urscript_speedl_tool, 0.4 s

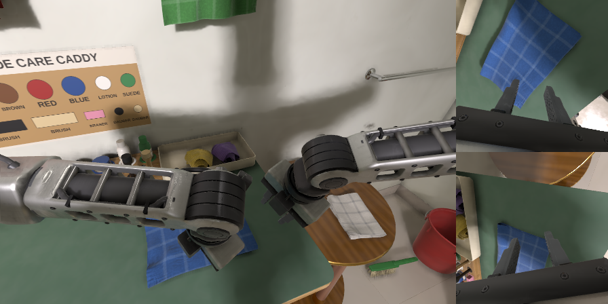R 102 386 308, -17 92 35, 63 38 -68, 44. L -47 386 232, -17 93 34, 64 36 -68, 44. Base. Head -10 37. Camera 1265, 0 60 80, 100 0 0

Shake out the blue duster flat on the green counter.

speedl(in_tool([0.007, -0.070, 0.035, -0.11, -0.17, -0.54]), a=5) # right
rq_move(153) # right
speedl(in_tool([0.043, 0.012, 0.006, -0.11, -0.15, -0.53]), a=5) # left
rq_move(153) # left
set_base([0.000, 0.000, 0.000])
set_head([0.00, 0.00])
